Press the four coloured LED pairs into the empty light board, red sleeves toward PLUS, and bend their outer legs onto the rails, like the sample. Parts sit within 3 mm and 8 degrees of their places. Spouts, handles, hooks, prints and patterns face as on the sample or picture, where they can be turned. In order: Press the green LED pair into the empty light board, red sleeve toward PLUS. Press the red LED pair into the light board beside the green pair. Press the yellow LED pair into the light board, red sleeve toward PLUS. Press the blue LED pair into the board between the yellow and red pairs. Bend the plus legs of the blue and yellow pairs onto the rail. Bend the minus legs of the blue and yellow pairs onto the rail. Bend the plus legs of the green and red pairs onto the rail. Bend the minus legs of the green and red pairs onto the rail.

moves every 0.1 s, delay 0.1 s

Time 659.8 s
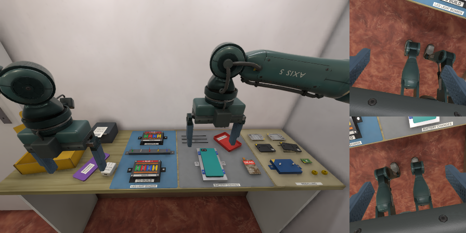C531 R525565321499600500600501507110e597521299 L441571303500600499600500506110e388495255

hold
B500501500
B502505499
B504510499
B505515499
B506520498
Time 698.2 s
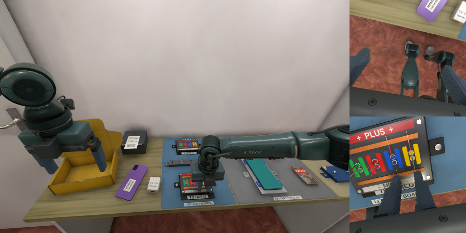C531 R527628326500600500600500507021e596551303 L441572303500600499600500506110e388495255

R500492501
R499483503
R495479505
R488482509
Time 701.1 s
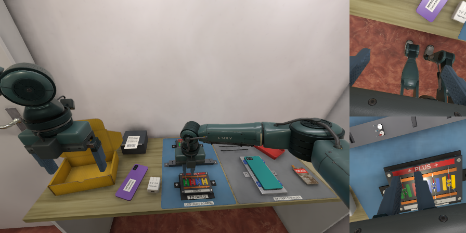C531 R513624340500600501600500507021e580551310 L441572303500600499600500506110e388495255

R501492480
R501500476
R501505481
R501507489
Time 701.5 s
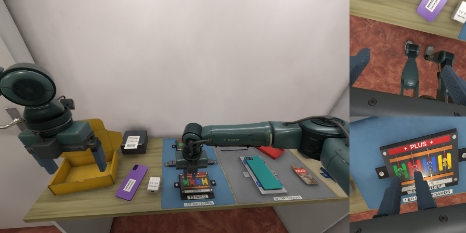C531 R514621332500600501600500507021e584549309 L441572303500600499600500506110e388495255

R501506492e503499499
R501506490
R501508489
R501510490
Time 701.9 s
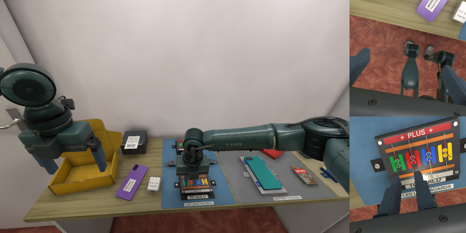C531 R514623328500600501600500507021e585549309 L441572303500600499600500506110e388495255

R501511493
R500511497
R500511499
R500509501
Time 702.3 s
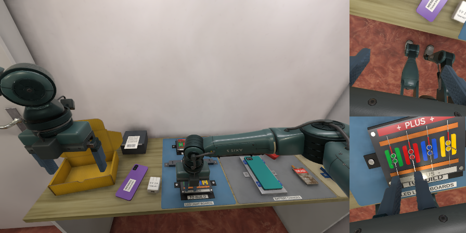C531 R515627325500600500600500507021e585551308 L441572303500600499600500506110e388495255

R500505501
hold
hold
R500495501
R501485501
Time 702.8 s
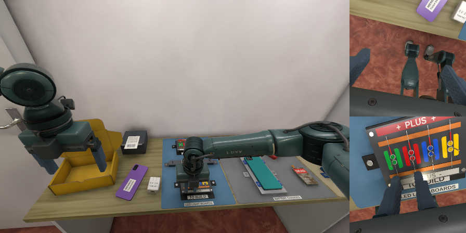C531 R515629325500600500600500507021e585552308 L441572303500600499600500506110e388495255

R502470501
R504461501500499500540
R509462503500499500540
R514469503499500500540
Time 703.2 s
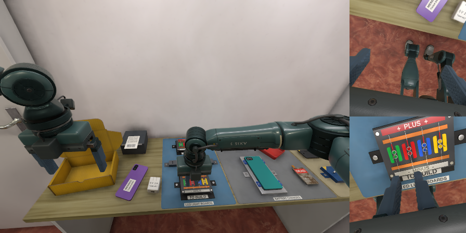C531 R516617325500600501600500507023e587546308 L441572303500600499600500506110e388495255

R513478502499500500540
R509487501499500500540
R505494501500500500540
R501499501500500500540
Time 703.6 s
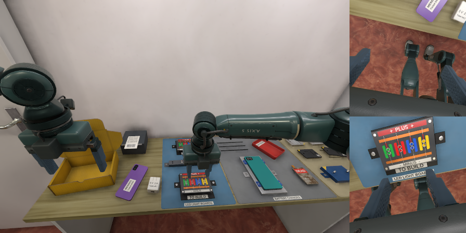C531 R521607326500600500600500508059e592541305 L441572303500600499600500506110e388495255

R500500500500500500540
R500500500500500500533
hold
hold
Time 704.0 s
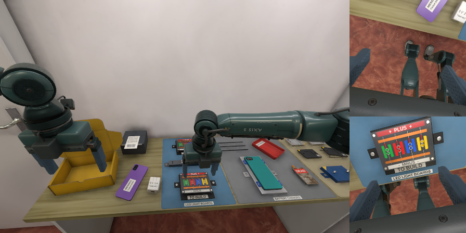C531 R521606326500600500600500508095e593541305 L441572303500600499600500506110e388495255

hold
hold
hold
hold
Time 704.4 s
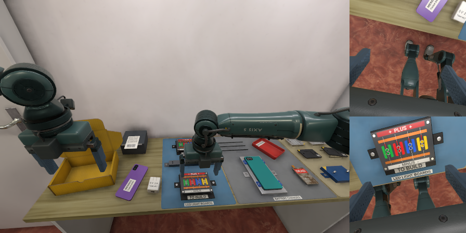C531 R521606326500600500600500508110e593541305 L441572303500600499600500506110e388495255

hold
hold
hold
hold
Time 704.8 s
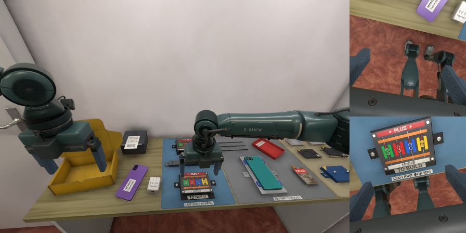C531 R521606326500600500600500508110e593541305 L441572303500600499600500506110e388495255

hold
hold
hold
hold
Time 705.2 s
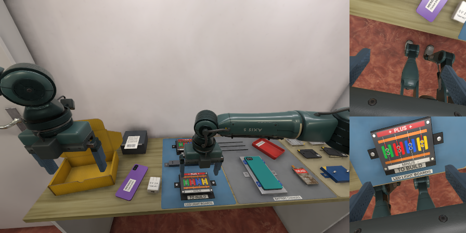C531 R521606326500600500600500508110e593541305 L441572303500600499600500506110e388495255

done
